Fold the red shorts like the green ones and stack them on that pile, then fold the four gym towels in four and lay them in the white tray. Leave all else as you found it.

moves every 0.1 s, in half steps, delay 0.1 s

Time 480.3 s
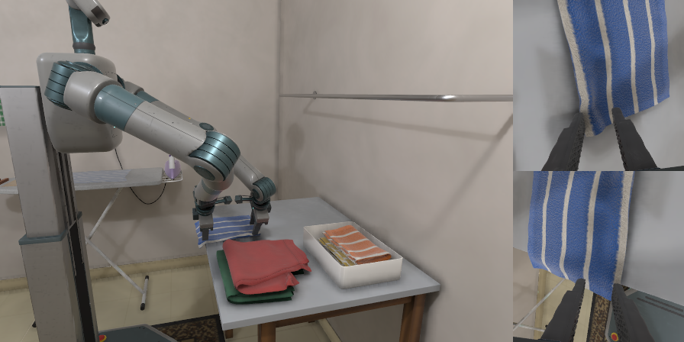C514 R449640544486582555520557420037e475540439 L498640556486582555479443580038e446545564

R498450473475484492500e543400542 L493446497475484492500
R496456479474482489500e536412553 L489454495474480489500
R496464483475478487500e528428556 L486462498475476487500
R495470487477476483503e523440558 L481468503478474484504
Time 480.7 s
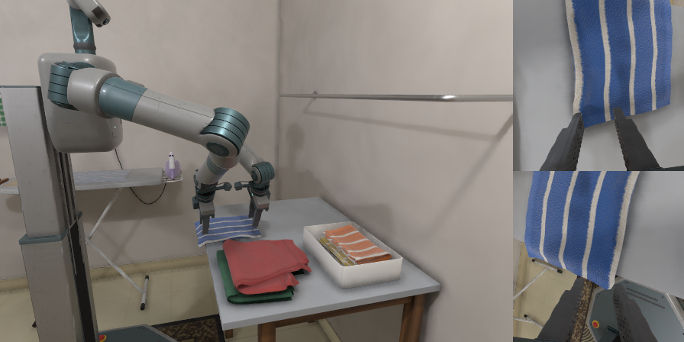C514 R449631539486589543530545416041e481526443 L497631556486590542469456584041e452537581

R497472492477474482500e520446559 L477472512479474482500
R497474497477472482500e516454564 L475472522477472482500
R496474498476470481500e516450570 L471474533476472481500
R496476500476470481504 L466474540476470481503
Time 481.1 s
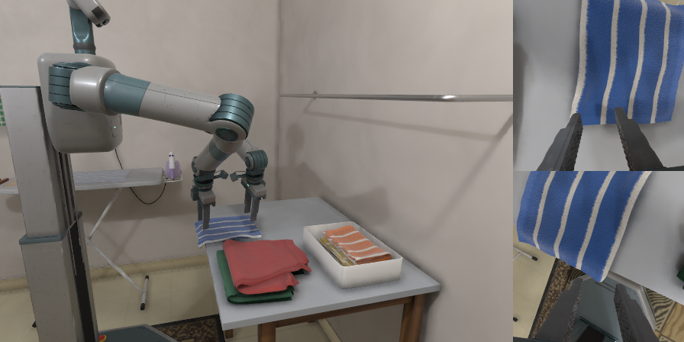C514 R449627538490595530545532416044e484518452 L494627557490595530454469583045e452532599

R497476501476470479500e508458577 L461476546476470481500
R497478501476470479500e503472573 L456476551474468480500
R497480501475470478500e502472577 L452480556474468480500
R499480502475470478504e498462591 L451482559475468478504
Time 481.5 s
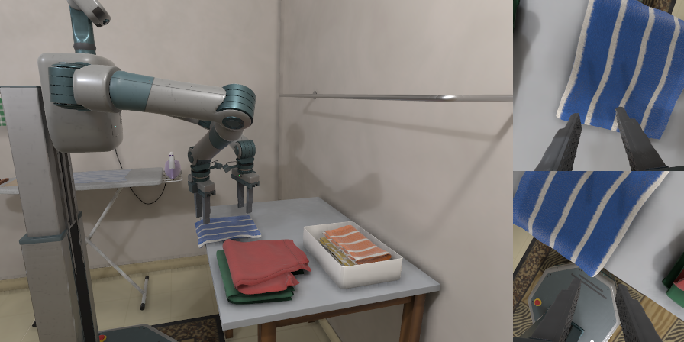C514 R449622538498599514564512424048e486512465 L488622565499599512435490575048e446531622

R499482502475468478500 L448484560475468478500
R499486502475468478500 L448486560475468478500
R498488504473468477500 L446490555474468480500
R498492504473468477506 L447492551475468478507
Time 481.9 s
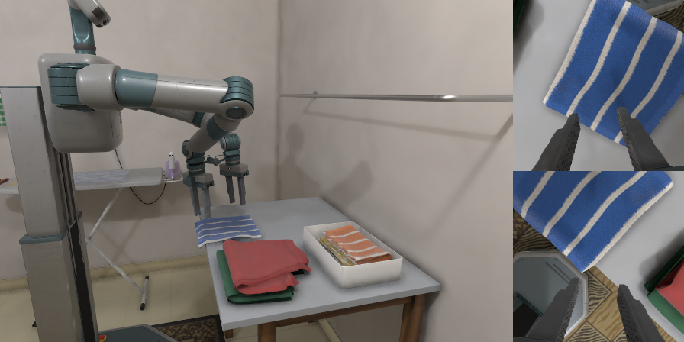C514 R449619538509600499577492437052e485506481 L479619576511599498422510562052e432531645

R498494504475468476500 L448496545477466477500
R498496504480466476506 L448498541482466475506
R495500507487464475500e477502569 L441502536487464475500
R494504508491464475506e478528551 L434506533491464475506
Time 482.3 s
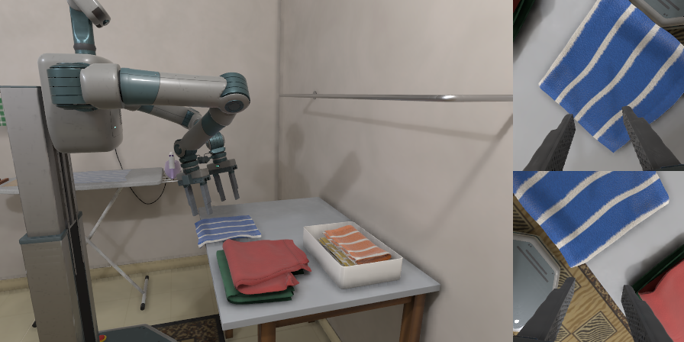C514 R449618539524596489585473455064e481503498 L471618584526596489414528543065e414534662

R491508511494464473500e482548536 L426510529496462474500
R489510515496464474506e481552533 L419510526496464474506
R488512517496464474500e478560532 L416514523496464474500
R486514518498464475505e474564530 L414516522496464474506
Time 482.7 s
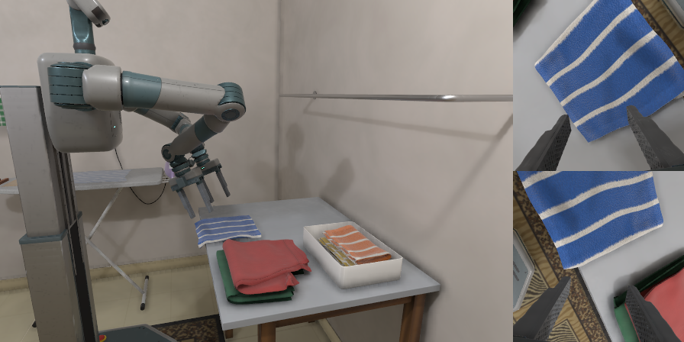C514 R448619542540591492588459475076e478510506 L458619590542591493412542522077e398541669

R482518516498466475500e476564527 L417518517496464474500
R480520515498466475506e475566524 L421520512498466475505
R481520514497468477500e472568519 L427520508497468477500
R481522514497470477503e471568516 L433522504497470477500
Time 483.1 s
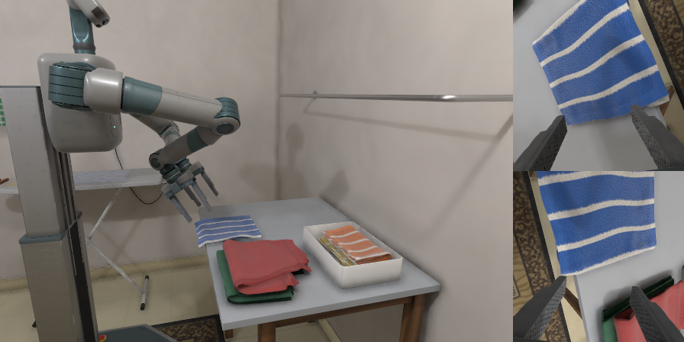C514 R445621545554584500584446494087e474521511 L445622593555583500417555503088e382550671

R483522510497472477500e473570508 L441524501499472478500
R483524510499474478500e472568503 L448526499501476477500
R482532506501478477500e470574500 L456532496503482477500
R483538504504482476500e465582496 L460538496503486477503
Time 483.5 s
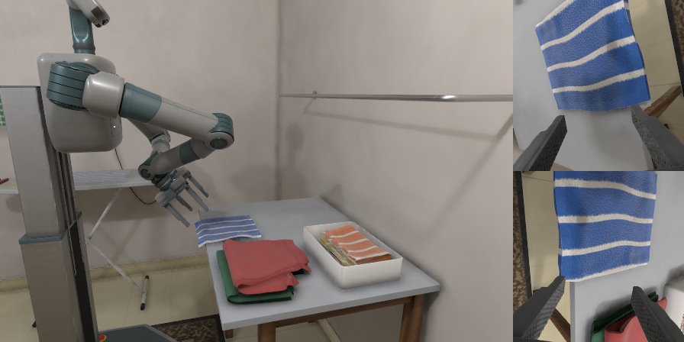C514 R442625547564577508576436509090e469534513 L435626594565575509425566490088e371559668

R482546501504486476500e460588492 L466544494503488477500
R480550500505488478500e459588484 L467546495504490480500
R480552500504490480500e459582480 L471546492503492482500
R481548498505490483500e462574477 L475542492504492485500
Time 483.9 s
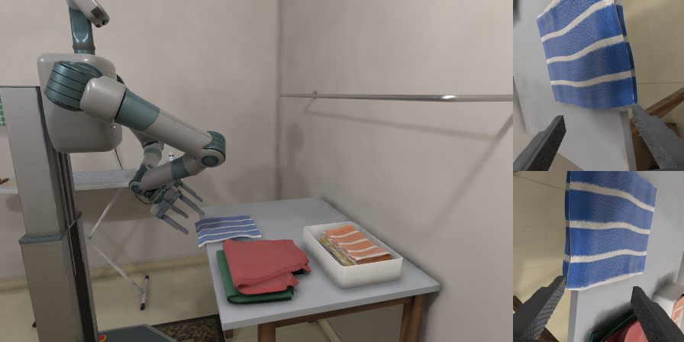C514 R439633548573567515566426514090e462549512 L429633594573566515435575486091e363567664

R487532499503494488500e475548483 L482530492
hold
R498506499 L496504498501500498500
hold
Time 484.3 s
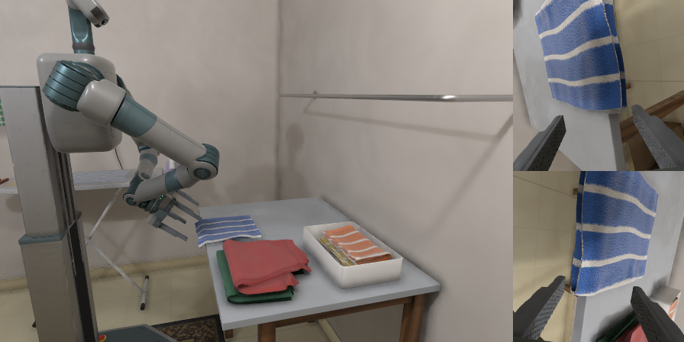C514 R437637548577562518560421515090e456559509 L426638593576562518440579485091e360572659

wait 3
L499502497
R500502496 L502502496
hold
R500502496 L502502496
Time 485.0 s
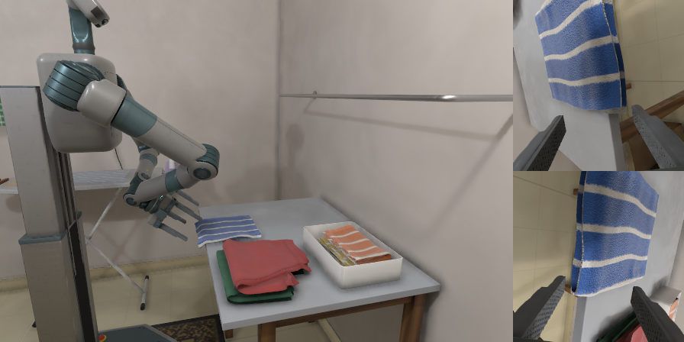C514 R437638548576562518560421515090e456559509 L426638593577562518440579485091e359572660

hold
hold
R503512497502500496500 L503512493502500496500
R509522495503500493503e491520485 L507526488501500492503
R516532494503500488500e487534470 L513538484503500488500
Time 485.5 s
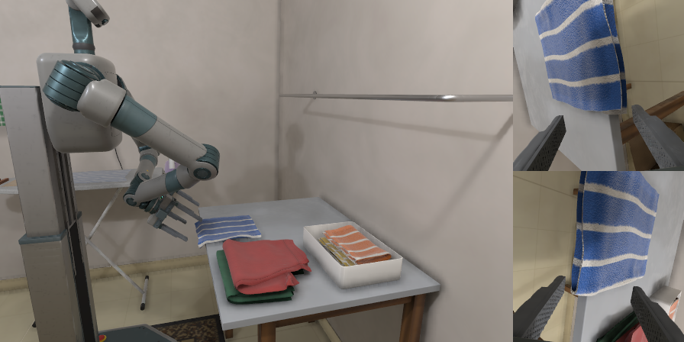C514 R438638548577561518560421515090e456560509 L427638593577561518440579485091e360573659

R520536493504500486500e484542461 L520542485504500486500
R528536497504500485500e485542459 L525542487504500485500
R530534500505498483503e485540459 L531540489504500485500
R534532502504498486500e490534457 L533538494503500488500
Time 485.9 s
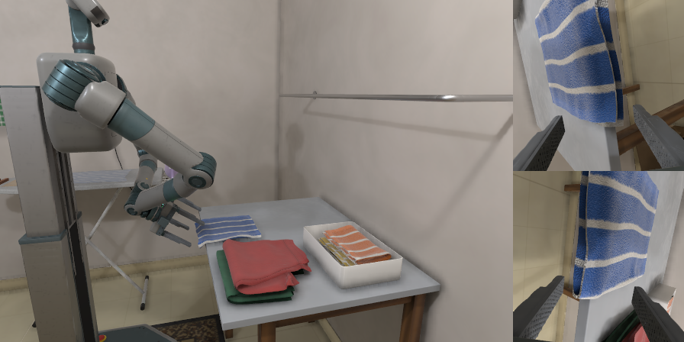C514 R441643547581555519554417513093e453567503 L430645590581555519447584487094e360577654

R536530502e496526455 L538534499503500493503
R539524506502500496500e503518453 L541530505
R538522508e506514455 L544524508
R538516508e508508462 L543518512
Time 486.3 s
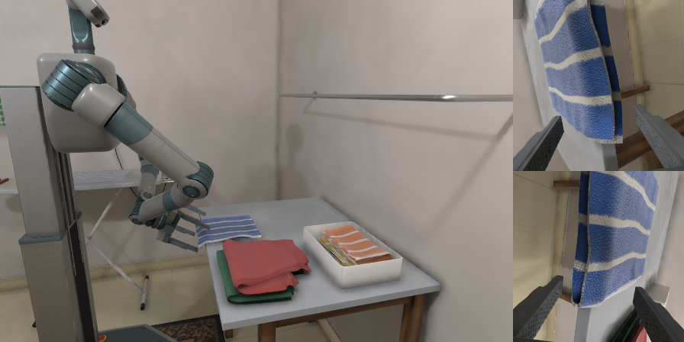C514 R447649548584550520548413512096e451572496 L436651590584550520452587488097e363581650

R532512507502500501497e508504471 L538512512500500500497
R518504503e504504476 L521502507
R500496500500500500494e501506478 L504492500500500500496
R489492495500498500500e498508480 L489482495
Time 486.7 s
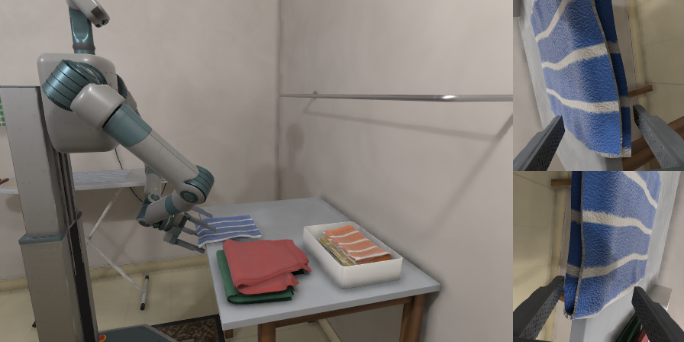C514 R453651550584550520548413511093e452574490 L443653592584550521452587488094e366581650

R485486496501498498494e497510481 L483478495500500500494
R485486494e497510481 L479476493
R485484496501500498494e495510481 L481476494500500500494
R485486494e495510481 L481478494
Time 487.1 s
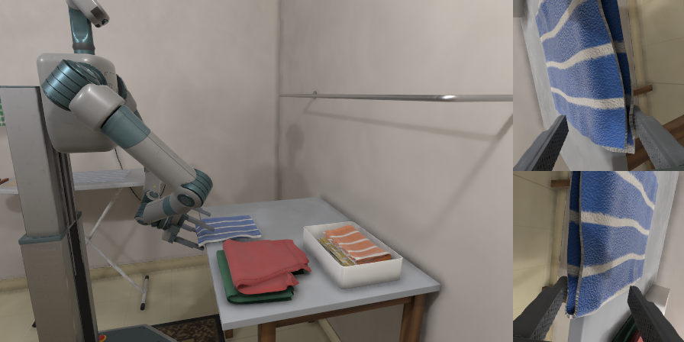C514 R451648549584550521548413512081e451576487 L441649592584550520451587488084e365580651

R487488494500500500494e494508482 L483482495500500500494
Re497504488 L487490494
R494496498500500500494 L493496495501500498494
hold
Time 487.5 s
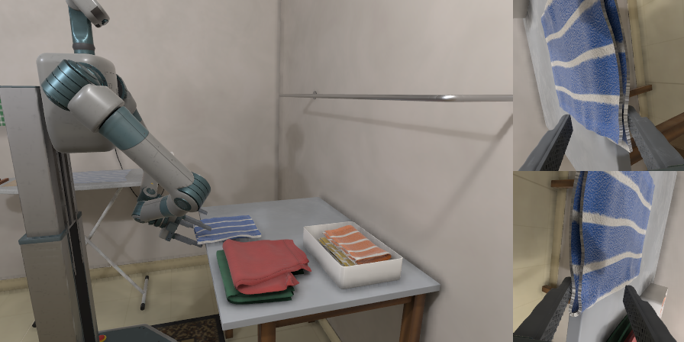C514 R449646549584550521548413512069e449578484 L439646591584550520451586488072e364579652

R499502497500500500494 L499502497500500500494
hold
R499502497500500500494 L498500499500500500494
hold
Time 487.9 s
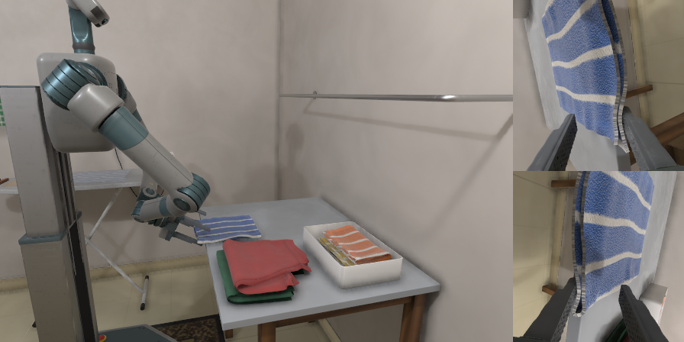C514 R449646549584550520548413512057e449578483 L438646591584550520452587488060e364579652

R498500499501500498494 L498500499500500500494
L499502497
L499502497500500500496
R499502497
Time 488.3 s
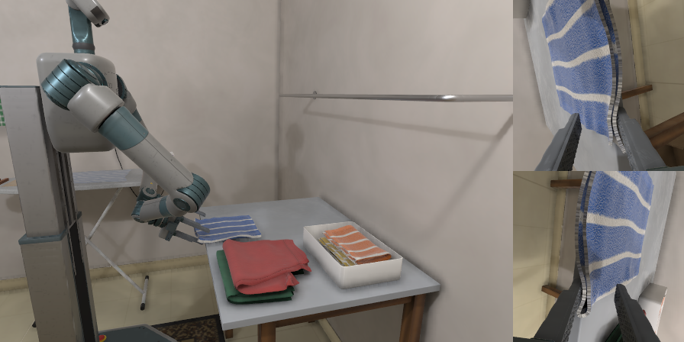C514 R449646549584549521548413512045e449578484 L438646591584550520451587488048e364579652

hold
R499502497500500500496 L499502497500500500497
hold
R498504499502500501495e497506488 L498504499500500500494
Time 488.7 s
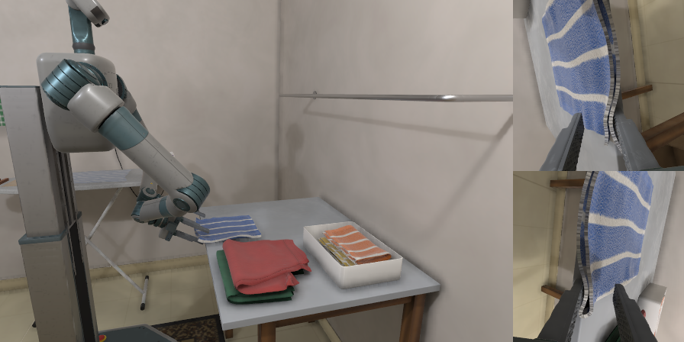C514 R449646549585549521548413512041e449578484 L438646591584550520451587488041e364579652

R496506498e493512482 L496504498
R495508496500500500494e490514478 L494506498500500500494
R496506498500500500500e489514480 L494506498
R494506498500500500494e489512480 L494506498500500500494
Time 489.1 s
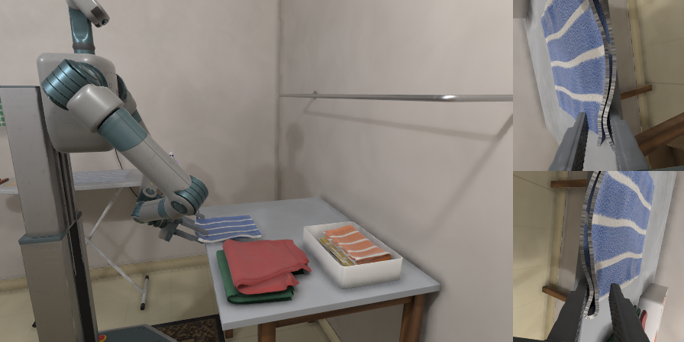C514 R449647549584549521548413511030e448580481 L438646591584550520451587488029e364579652

R494508498e489514480 L494508498
R494508498500500500494e488512482 L494508498502500501494
R494508498e488512482 L495508496
R494506498500500500494e486512481 L495506496500500500494
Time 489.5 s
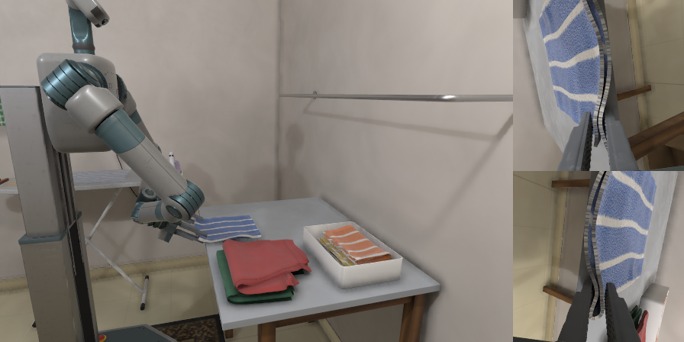C514 R448648549584550520548413512018e445583478 L437648591584550520451586488017e363579652

R494506498e486512481 L493506495
R494506498502500501497e486512481 L494506498500500500497
R494506498e488512482 L494506498
R497506497500500500497e488510482 L496506498500500500497
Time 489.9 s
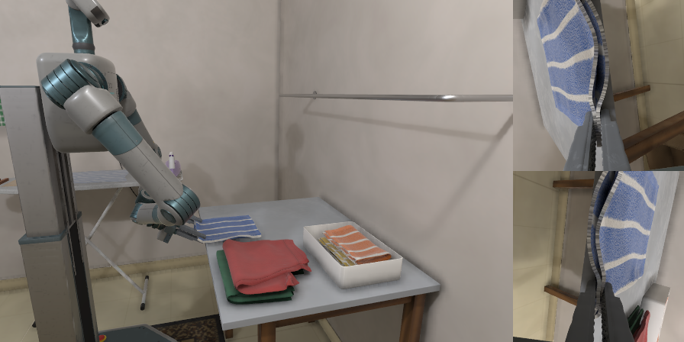C514 R447648549584550520549413512009e442585475 L436648591584550520451586488008e363580651

L496504498
R497504497
hold
hold
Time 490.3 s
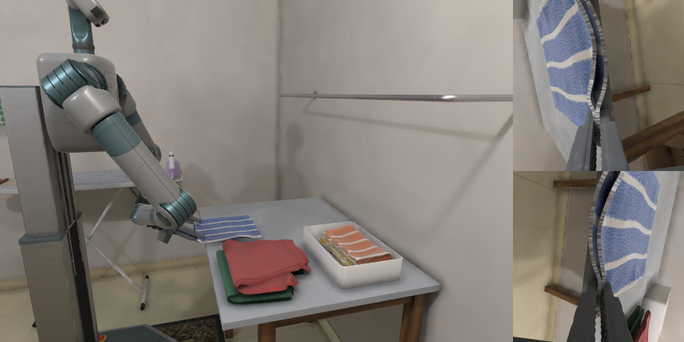C514 R447649548584550520549413512007e440587473 L436649591584550520451586488006e363580651

L499502497
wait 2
R504486500501500503500e506498485 L506488501501500503500
R511470500500500504500 L514472502500500504500
R518454503499500506500 L523456503499500506500
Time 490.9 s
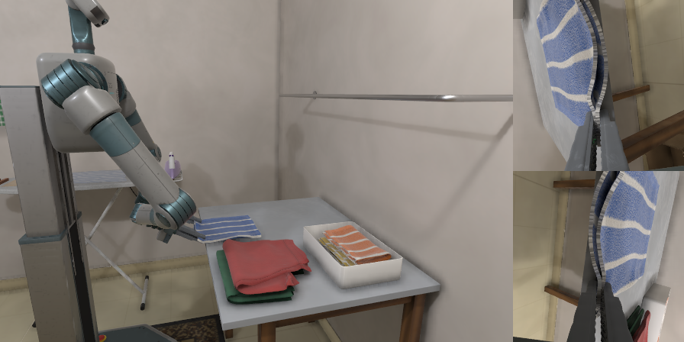C514 R447648548584550520549414512007e440587473 L436648591584551520451586488006e363580651

R524448504499500508500 L529448504499500508500
R532444507499500508500 L534446508499500508500
R535442509498500510500 L539442510499500508500
R543438512498500510500 L544438510498500510500e541466526
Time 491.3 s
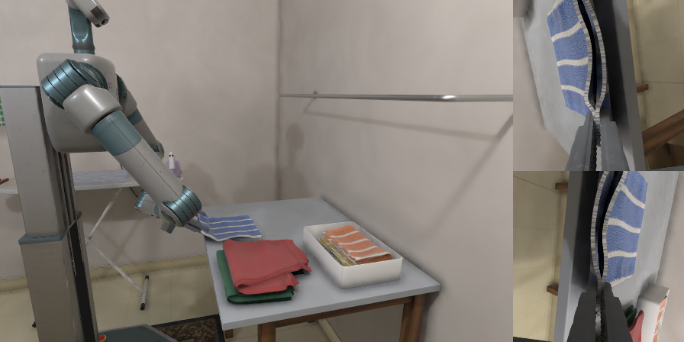C514 R452639549581555520553416512007e444584470 L442639592581555520447584487006e366576655

R549436512498500510500e555454498 L547434512498500510500e547462527
R554432512498500510500e557448498 L552432511497500512500
R555430513498500510500 L554430510497500512500
R556426511498500510500 L557426509498500510500
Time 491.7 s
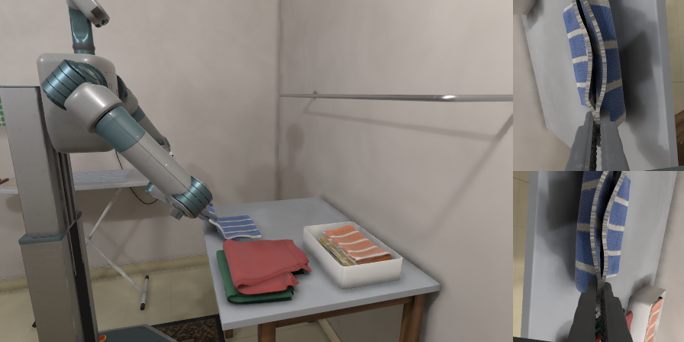C514 R460628552578560519558420514007e453577469 L450628594578560519441580486006e372570659

R558424507499500508500 L556422507499500508500
R559420504497500507500 L559418506499500508500
R561416500498500506500e552436490 L560416502499500508500
R562414498498500506500e553432488 L562416498499500508500
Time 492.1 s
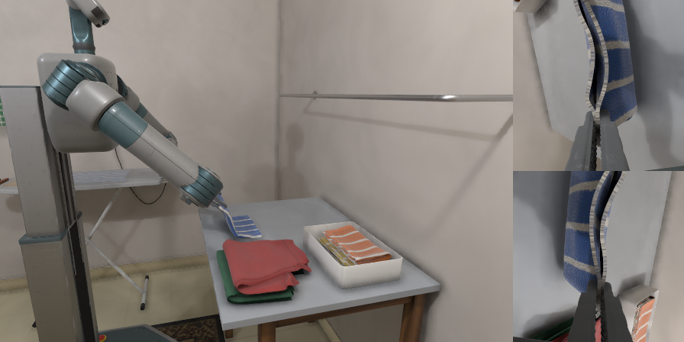C514 R470614553574564518563423515007e461568468 L460615595574565518437576485006e381564662

R563414495499500506500e551430483 L563414495498500506500
R562414492499500506500 L563414490498500506500
R563414490499500506500 L562414487498500506500e579454493
R560414487498500506500 L560414487499500506500e581452489
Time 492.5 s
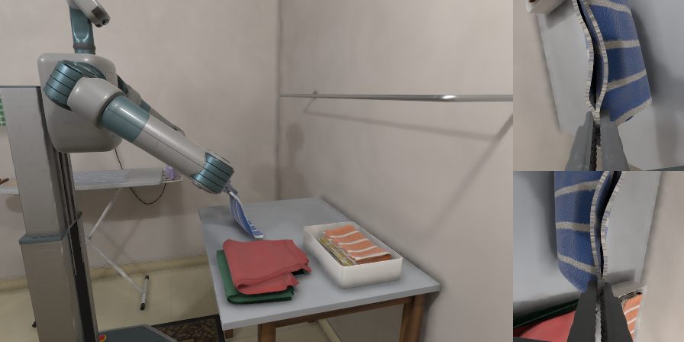C514 R481600552572567518566426516007e469557465 L471600595572568517434574484006e392557662

R560416487 L561414485e580450486
R560418482499500502500 L560416482498500504500
R558420481501500503500 L560418482
R557422479 L557422479
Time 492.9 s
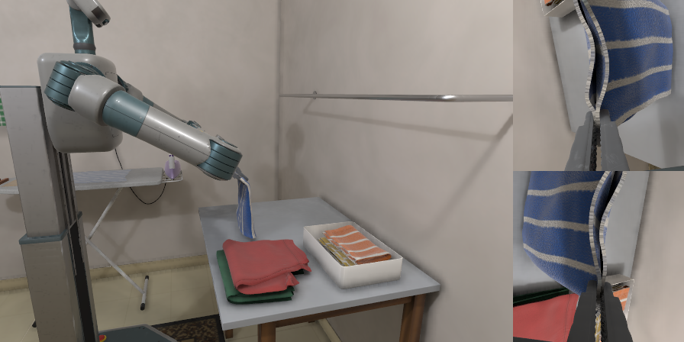C514 R491587551570569517567428516007e475547461 L480587593570569517432572484006e404550660

R556424476 L555424478
R554426475 L554426475
R552430475 L552430475
R548434475 L549434473
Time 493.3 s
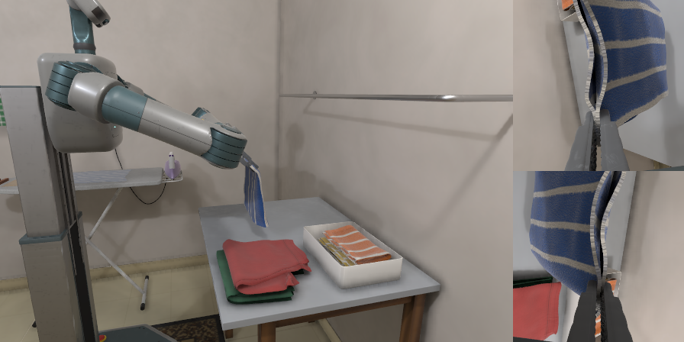C514 R502572546569570518568429516007e479537455 L491573589569570517432571484006e415544656

R546438474e514440471 L546440474501500503500
R542444474499500502500e513446471 L542442474
R539448475 L539446475
R534454477 L534452477
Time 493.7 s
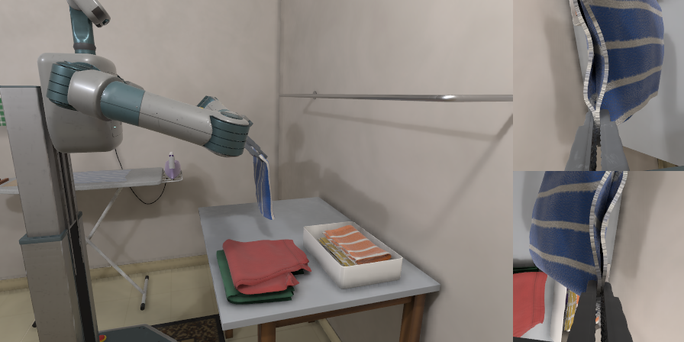C514 R509563543569570517568429516007e481528449 L499563585569571517431571484006e425538650

R531460478 L528460480
R519472486 L519474486
L508488492
hold
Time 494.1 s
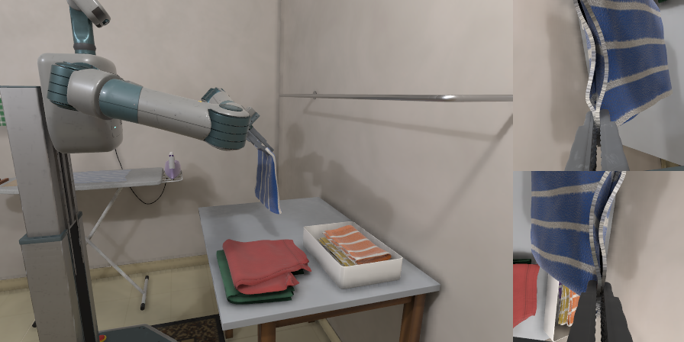C514 R515556539569571517569429516007e482523445 L504556581568571517431571484006e430533646

hold
hold
hold
hold
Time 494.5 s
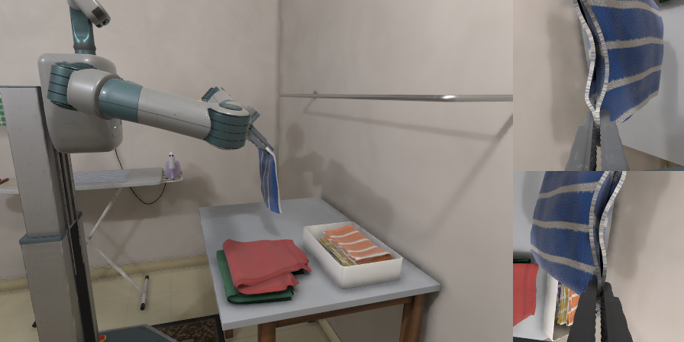C514 R515555539569571517569429516007e482523445 L505555581569571517431571484006e431533646

hold
hold
R497500501
L496500500
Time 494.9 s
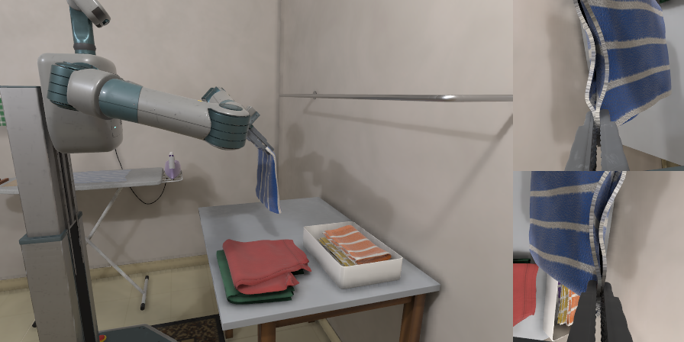C514 R515555539569571517569429516007e482523445 L505555581569571517431571484006e431533646

hold
hold
hold
hold
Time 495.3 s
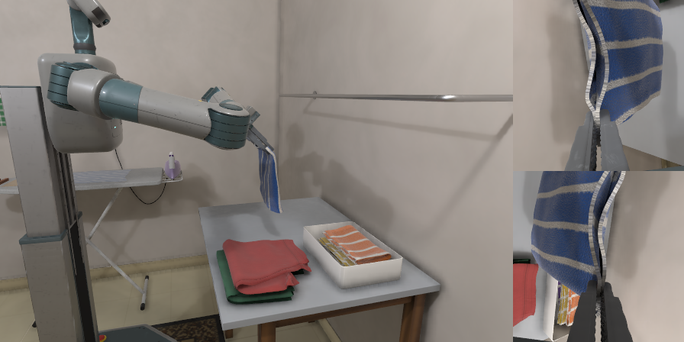C514 R515555539569571517569429516007e482523445 L504555581569571517431571484006e431533646

B502497500
B506489500
R499502497 B511478500
B517467500
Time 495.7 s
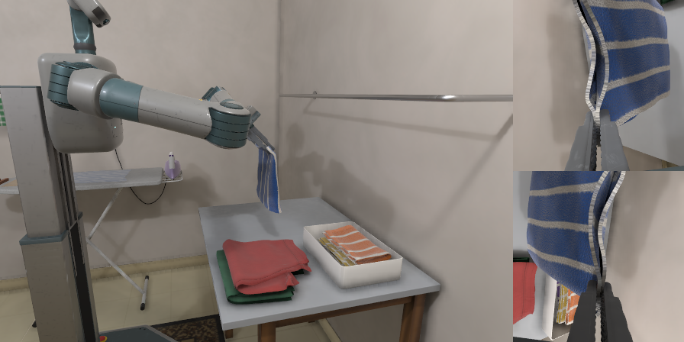C514 R516555538569570517568429517007e483523444 L506555580569570517431571484006e432533644

B522458500
B526450500
B528445500
B529443500
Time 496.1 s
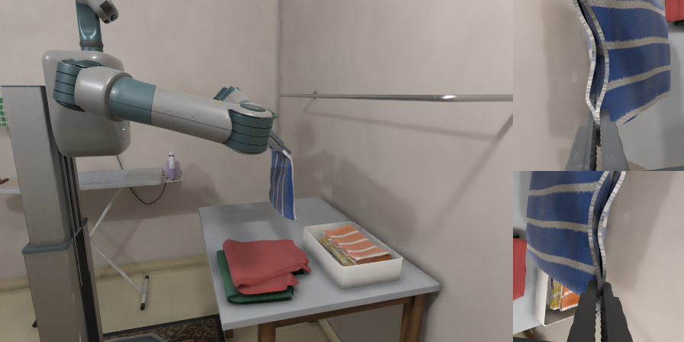C514 R531555520569571517569429516007e496523429 L521555562569571517431571484006e445533629

L495500502 B529444500
B529445500
B527449500
B524455500
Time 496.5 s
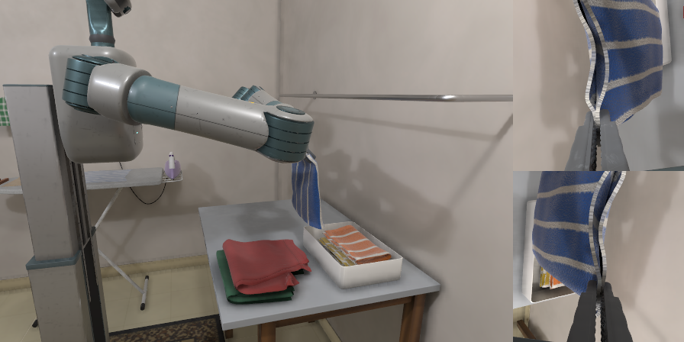C514 R549555500569571517569429516007e514523408 L538555542569571517431571484006e462533609

B519463500
B514472500
B509483500
hold
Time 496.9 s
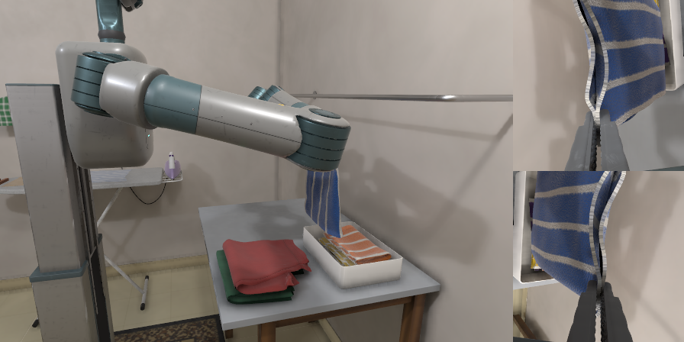C514 R560556487568571518569429516007e526523394 L549556529568571517431571484006e475533595

hold
hold
hold
hold
